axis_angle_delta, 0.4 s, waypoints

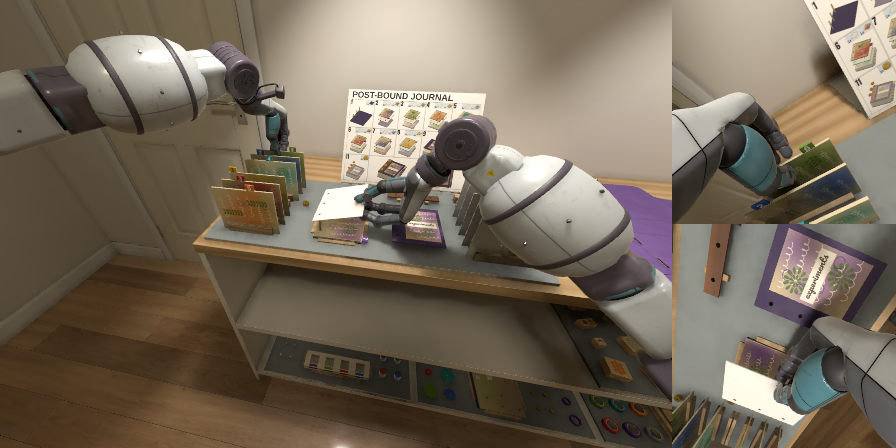R 773 44 90, 21 93 -31, -4 -31 -95, 0, tips 22 49 153, 31 66 155, 6 67 154. L 956 319 133, 5 -1 -100, -100 0 -5, 12, tips 22 -42 153, 29 -74 155, 6 -75 154. Base. Camera 266 16 412, 78 15 -61, 18 -98 0

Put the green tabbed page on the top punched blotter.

right position: -0.1 0.0 -0.6; thumb: 0.3 1.2 -0.4; index: -0.1 -0.8 -0.3; middle: 0.0 -0.3 -0.1
left position: 0.0 0.0 -0.9; rotation: -0.23 -0.63 -0.74 0.1; gripper: 1.2; thumb: 0.0 -0.1 0.0; index: 0.0 0.0 0.0
base: 0.0 0.0 0.0
